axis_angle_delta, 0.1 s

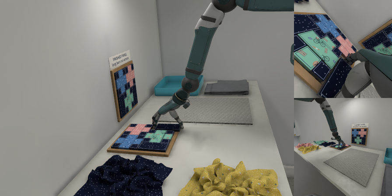R 606 -238 24, -1 -8 -100, 95 -32 1, 96, tips 15 -19 119, 21 110 122, 4 110 123. Base. Camera 685 837 518, 0 -95 -30, -99 3 -10

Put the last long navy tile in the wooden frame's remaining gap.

position: 0.1 0.5 -0.1; rotation: 0.73 0.60 0.33 0.5; thumb: 0.1 0.2 0.1; index: 0.0 -0.5 0.2; middle: 0.0 -0.1 0.0
base: 0.0 0.0 0.0
